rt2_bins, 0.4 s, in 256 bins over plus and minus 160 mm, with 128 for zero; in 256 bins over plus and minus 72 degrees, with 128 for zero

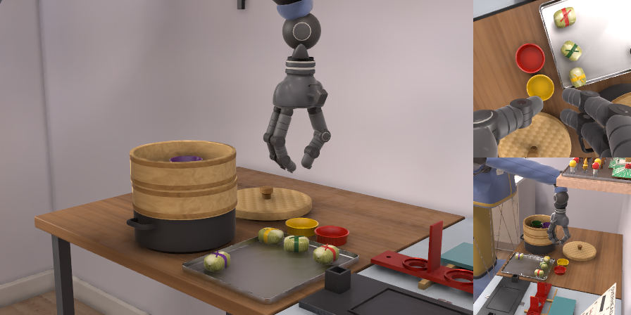R 769 -410 171, -1 1 -100, -98 21 2, 24, tips 0 -24 176, 15 23 178, -15 23 178. Base. Camera -120 -1376 471, 59 78 -22, 80 -60 -1

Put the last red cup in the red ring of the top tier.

0 170 94 72 128 128 146 216 128 128 128 128 128 128 128 128 128 128 128 128
